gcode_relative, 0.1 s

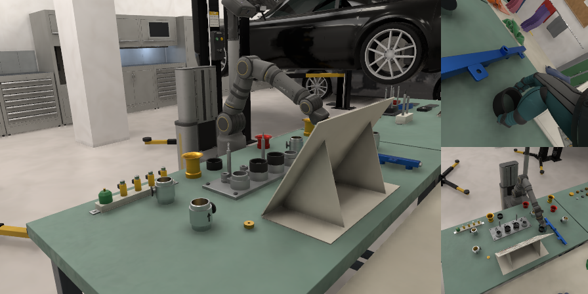R 558 29 24, 0 -1 -100, 98 18 0, 54, tips 13 5 105, 17 72 106, 4 72 105. Base. Camera 1095 -1092 419, -68 67 -28, 71 70 -4

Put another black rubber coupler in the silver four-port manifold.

G91 G1 X0.0 Y0.0 Z0.0 A0.0 B0.0 C0.0 S38.0
M100 (thumb) -0.1 5.0 0.0
M100 (index) -1.0 -2.6 0.0
